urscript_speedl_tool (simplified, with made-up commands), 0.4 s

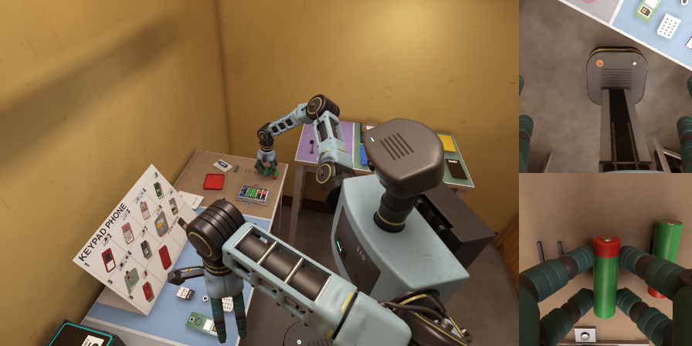R 28 935 1076, -1 100 1, 97 1 -24, 13, tips 19 -14 131, 19 16 130, -19 14 131, -19 -15 131. L -65 572 273, 0 100 0, -21 0 98, 112, tips 19 66 131, 19 -66 131, -19 -66 131, -19 66 131. Base. Camera 965, 0 66 75, 100 0 0

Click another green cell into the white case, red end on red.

right: speedl(in_tool([-0.229, 0.002, -0.054, 0.33, -0.01, 0.01]), a=5)
right: rq_move(255)
right: set_thumb([0.000, 0.000, 0.000])
right: set_index([0.000, 0.000, 0.000])
right: set_middle([0.000, 0.000, 0.000])
right: set_ring([0.000, 0.000, 0.000])
left: speedl(in_tool([0.000, -0.001, 0.000, 0.00, 0.00, 0.00]), a=5)
left: rq_move(0)
left: set_thumb([0.000, 0.000, 0.000])
left: set_index([0.000, 0.000, 0.000])
left: set_middle([0.000, 0.000, 0.000])
left: set_ring([0.000, 0.000, 0.000])
set_base([0.000, 0.000, 0.000])
